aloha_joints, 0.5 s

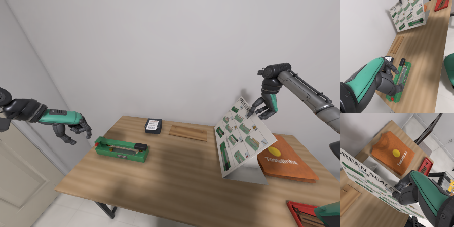R joints 63 62 -39 70 60 -112 106, 491 -506 326, 17 45 -88, -31 -82 -48, 0, tips 16 39 124, 21 51 126, 5 51 124, -12 50 121, -26 48 109. L joints 47 67 -33 105 99 -78 -34, 451 264 336, 0 0 -100, -46 89 0, 18, tips 15 -24 124, 15 -70 125, 6 -43 74, -10 -40 66, -21 -39 60. Torso joints 379. Base. Head -10 33. Camera 97 -16 656, 81 -15 -56, -17 -98 0
[0.827, 1.174, -0.578, 1.831, 1.730, -1.353, -0.592, 0.18, 0.015, -0.024, 0.124, 0.015, -0.070, 0.125, 0.006, -0.043, 0.074, -0.010, -0.040, 0.066, -0.021, -0.039, 0.060, 1.101, 1.075, -0.677, 1.222, 1.039, -1.950, 1.855, 0.00, 0.016, 0.039, 0.124, 0.021, 0.051, 0.126, 0.005, 0.051, 0.124, -0.012, 0.050, 0.121, -0.026, 0.048, 0.109, 0.379, 0.000, 0.000, 0.000, -0.174, 0.577]

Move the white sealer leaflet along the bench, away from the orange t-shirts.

[0.826, 1.175, -0.578, 1.831, 1.730, -1.352, -0.592, 0.18, 0.015, -0.024, 0.124, 0.015, -0.069, 0.125, 0.006, -0.044, 0.074, -0.010, -0.040, 0.066, -0.021, -0.039, 0.059, 1.038, 1.109, -0.665, 1.364, 1.099, -1.883, 1.637, 0.00, 0.020, 0.077, 0.103, 0.019, 0.025, 0.112, 0.005, 0.044, 0.120, -0.012, 0.046, 0.119, -0.027, 0.048, 0.109, 0.379, 0.000, 0.000, 0.000, -0.173, 0.577]
